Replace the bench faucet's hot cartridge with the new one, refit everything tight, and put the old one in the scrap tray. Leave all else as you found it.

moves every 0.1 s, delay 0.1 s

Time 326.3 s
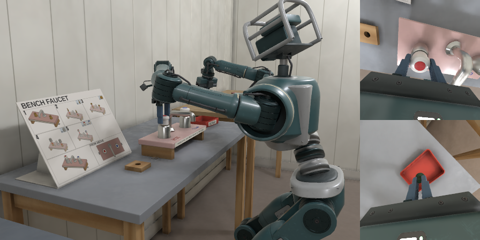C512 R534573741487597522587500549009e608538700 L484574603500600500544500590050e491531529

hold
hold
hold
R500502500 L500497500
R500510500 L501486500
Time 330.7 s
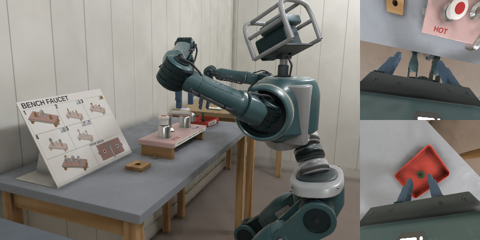C512 R534583741487597522587500549041e610542700 L505553573500600500544500590091e497518501

R517474473
R520482466
R520487465
R519490467
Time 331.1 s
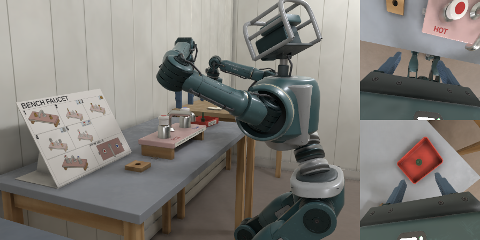C512 R541571730487597523587500549077e618540700 L505553573500600500544500590091e497518501

R515493474
R510496483
R505499492
R501500497
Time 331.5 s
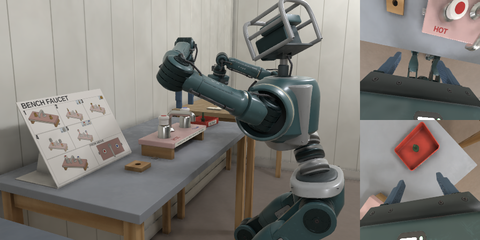C512 R547568719487596523587500549079e625541699 L506553573500600500544500590091e497518501

hold
hold
hold
hold
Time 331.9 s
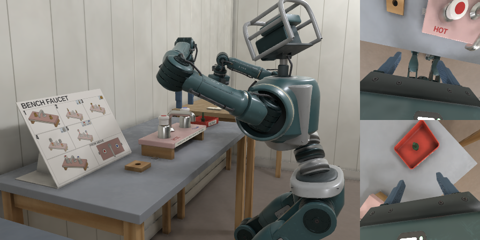C512 R548568718487597522587500549079e625541699 L505553573500600500544500590091e497518501

hold
hold
hold
hold
